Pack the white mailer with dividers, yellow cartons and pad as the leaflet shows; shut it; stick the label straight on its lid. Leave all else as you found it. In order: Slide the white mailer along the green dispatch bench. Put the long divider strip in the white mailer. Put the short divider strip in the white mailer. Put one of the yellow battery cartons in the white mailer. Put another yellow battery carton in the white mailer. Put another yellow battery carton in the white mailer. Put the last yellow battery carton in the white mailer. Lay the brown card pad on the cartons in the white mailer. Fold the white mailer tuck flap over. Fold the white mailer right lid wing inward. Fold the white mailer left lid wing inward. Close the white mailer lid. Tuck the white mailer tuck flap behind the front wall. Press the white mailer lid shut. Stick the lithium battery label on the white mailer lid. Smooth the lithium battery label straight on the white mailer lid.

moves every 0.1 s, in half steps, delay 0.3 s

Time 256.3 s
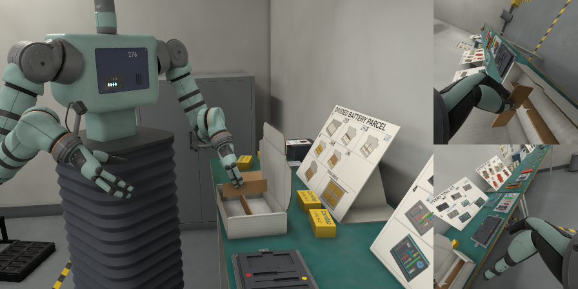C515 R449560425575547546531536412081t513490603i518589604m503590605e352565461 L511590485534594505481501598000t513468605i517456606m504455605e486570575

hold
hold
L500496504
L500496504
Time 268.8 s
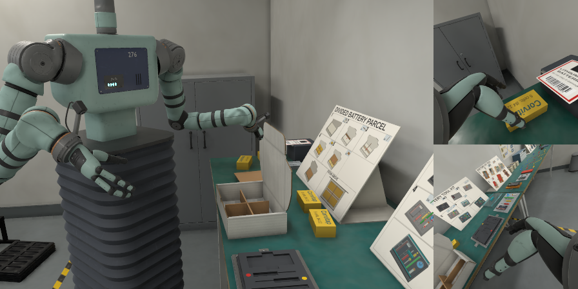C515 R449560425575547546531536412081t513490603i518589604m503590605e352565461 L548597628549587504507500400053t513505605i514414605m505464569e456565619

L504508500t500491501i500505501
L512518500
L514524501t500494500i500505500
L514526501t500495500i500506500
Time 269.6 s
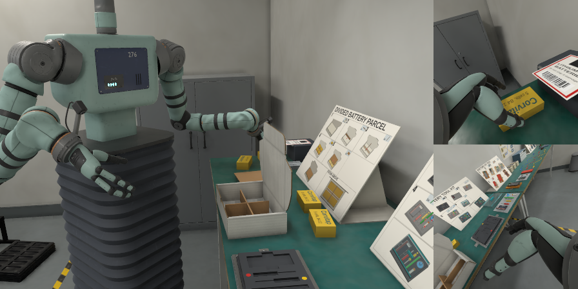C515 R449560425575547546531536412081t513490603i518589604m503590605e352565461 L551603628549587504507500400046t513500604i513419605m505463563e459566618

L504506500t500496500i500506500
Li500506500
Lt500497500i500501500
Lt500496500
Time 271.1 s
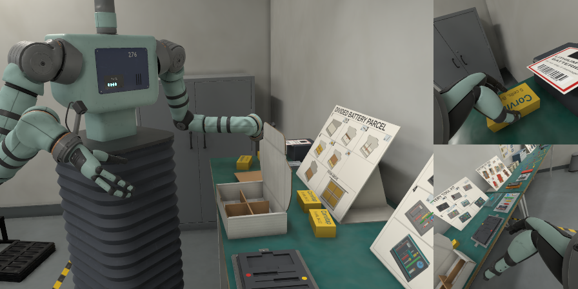C515 R449560425575547546531536412081t513490603i518589604m503590605e352565461 L554607629548587503507500400029t513489605i513432605m505463558e461566618

L461458435502522503500e463504496
L464480412502526503500e469508485
L466490402499526503500m500500498e474508482
L465494401499528503500e478506485
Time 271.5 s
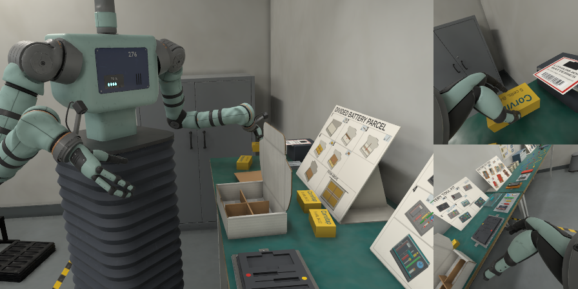C515 R449560425575547546531536412081t513490603i518589604m503590605e352565461 L546595624547588500498501400029t513489605i513432605m505463555e454564620

L464496403499530503500e480504488
L464496403497530504500e483502491
L462496404497532504500e487500493
L461496403497534504500e489500497
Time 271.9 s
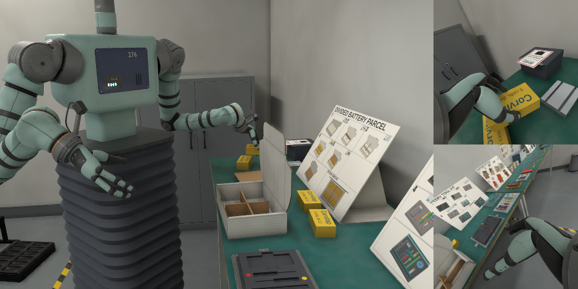C515 R449560425575547546531536412081t513490603i518589604m503590605e352565461 L538594602544589491477502403029t513489605i513432605m506463553e448566617

L461494403497536502500e496502497
L465492405497536502500e503504496
L467492404497536502500e509504492
L468490403496536500500e517506490
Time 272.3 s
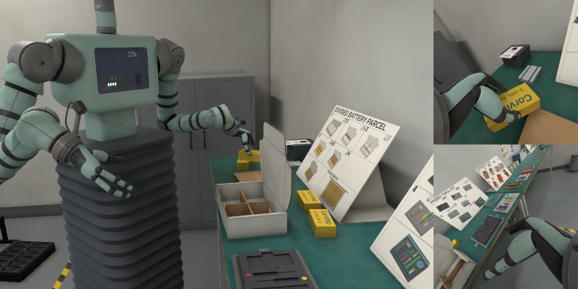C515 R449560425575547546531536412081t513490603i518589604m503590605e352565461 L530593580539590480454500411029t513489605i513432605m506463553e445566615

L472488406496536500500e523508487
L475486406497536499500e529512482
L476486405497536499500e534512479
L479486406496536500500e538512474
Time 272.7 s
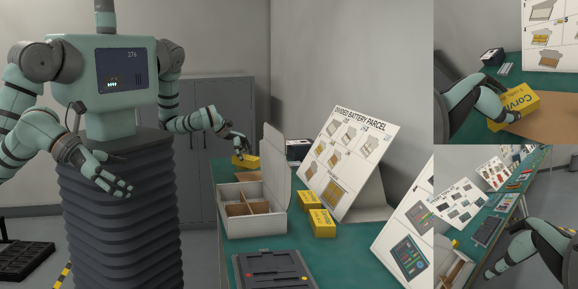C515 R449560425575547546531536412081t513490603i518589604m503590605e352565461 L522592559532590469432498427029t513489605i513432605m506463553e447568614

L485484405496538500500e544512468
L490486405497538499500e550512463
L498488402499536498500e559510458
L509490403498536497500
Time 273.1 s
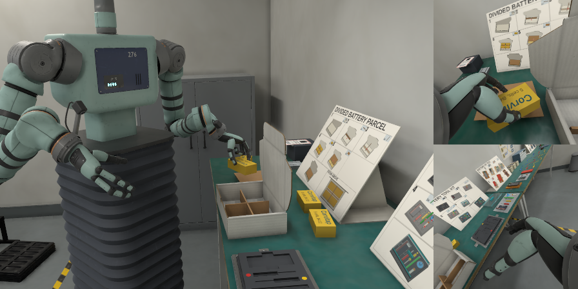C515 R449560425575547546531536412081t513490603i518589604m503590605e352565461 L517589538522589460415498447029t513489605i513432605m506463553e454570608

L523494407496536497500
L534500414496534497500t503485498m500499500e581492464
L534508435498524497500e569490475
L528512461499514498500e546490483
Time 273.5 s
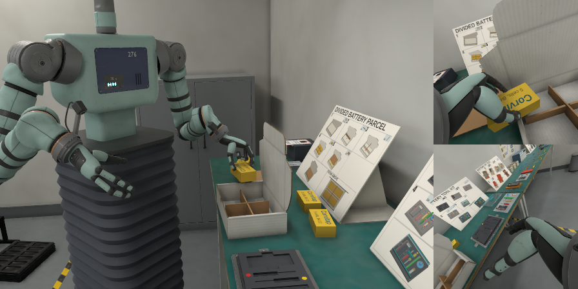C515 R449560425575547546531536412081t513490603i518589604m503590605e352565461 L517588516512588455404499473029t513489605i513432605m506463553e466572599

L515506482
L504498495
hold
hold
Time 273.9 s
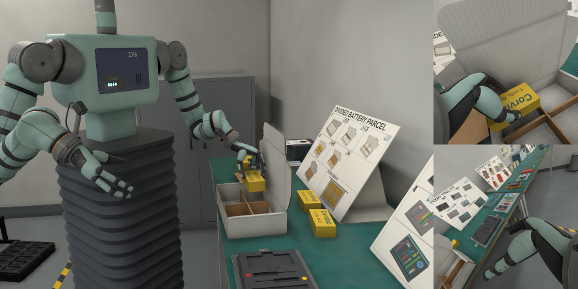C515 R449560425575547546531536412081t513490603i518589604m503590605e352565461 L524591503506588453401500488030t514489605i513432605m506462553e480571592

hold
hold
L499496503
L497496504
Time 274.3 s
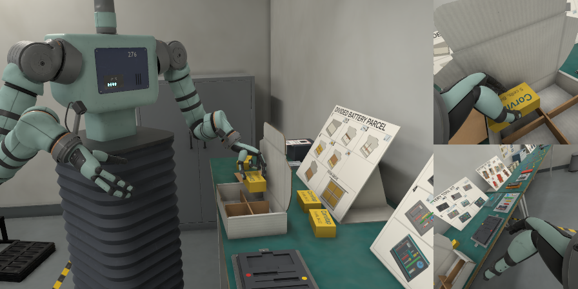C515 R449560425575547546531536412081t513490603i518589604m503590605e352565461 L524591503506588452401500488030t514489605i513432605m506462553e481571592

Lt500485498
hold
L499496503
hold
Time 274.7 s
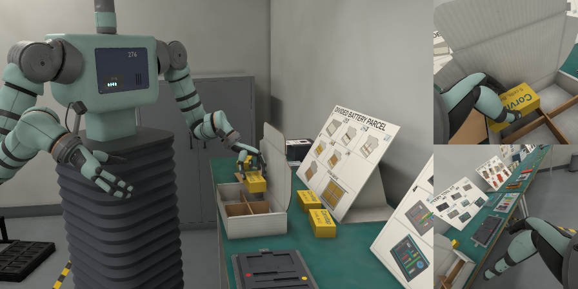C515 R449560425575547546531536412081t513490603i518589604m503590605e352565461 L524591503506588453401500488030t514489605i513432605m506462553e481571592

L499504503
L498520501500502500500
L498528501
L498528501
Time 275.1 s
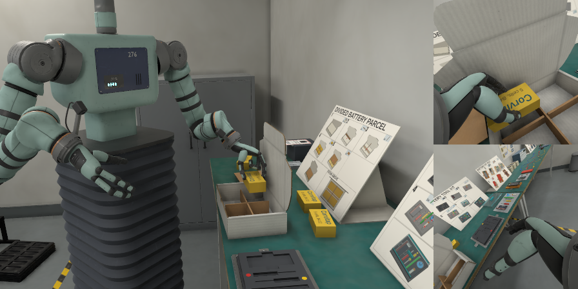C515 R449560425575547546531536412081t513490603i518589604m503590605e352565461 L524591503506588452401500488029t513489605i513432605m506462553e481571592

L498524501
L498520501502500499500e505498502
L496518500
L495516498
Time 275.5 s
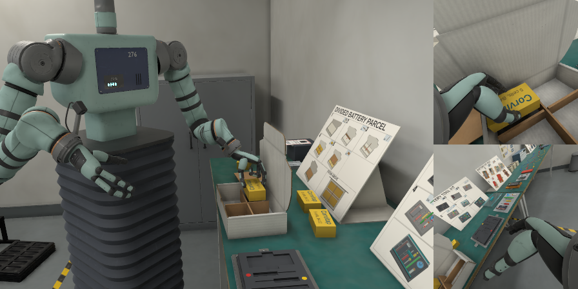C515 R449560425575547546531536412081t513490603i518589604m503590605e352565461 L524598503505588453401500489029t513489605i513432605m506462553e480570593

L496508500
hold
L498500501
hold
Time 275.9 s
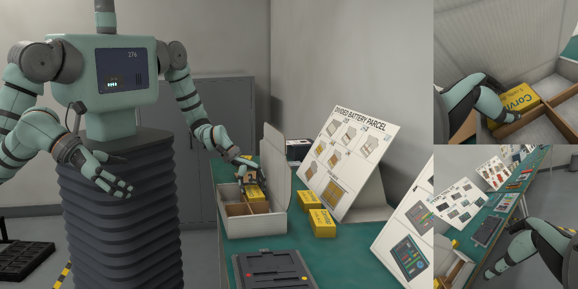C515 R449560425575547546531536412081t513490603i518589604m503590605e352565461 L523603502506588453401501489030t513489605i513432605m506462553e481570593

hold
L501496502
hold
hold
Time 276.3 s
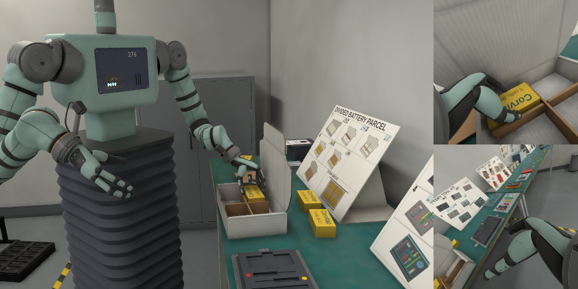C515 R449560425575547546531536412081t513490603i518589604m503590605e352565461 L523603502505588453401500489030t514489605i513432605m506462553e481570593

L498496501
L498498501t501487498i501513498
Lt500494500i500506500
Lt500501500i500499500
